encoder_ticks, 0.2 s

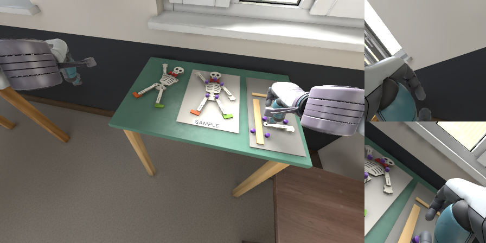R joints 131 76 -111 142 27 -76 88, 607 -300 57, 20 -9 -98, 96 -17 21, 12, tips 24 35 133, 26 81 135, 8 54 93. L joints 147 73 -119 135 25 -86 100, 688 381 148, 36 22 -91, -79 -45 -42, 8, tips 25 -38 133, 26 -79 136, 9 -54 93. Torso joints 275. Base. Camera 252 2 474, 59 1 -81, 2 -100 0
3543,2912,782,3668,2359,1186,3054,12,24,35,133,26,81,135,8,54,93,3720,2881,693,3588,2336,1070,3182,8,25,-38,133,26,-79,136,9,-54,93,275,0,0,2048

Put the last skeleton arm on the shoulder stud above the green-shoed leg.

3543,2960,797,3667,2446,1146,3036,11,24,35,133,26,80,135,8,54,92,3720,2881,693,3587,2336,1069,3182,9,25,-38,133,26,-79,136,9,-54,93,275,0,0,2048
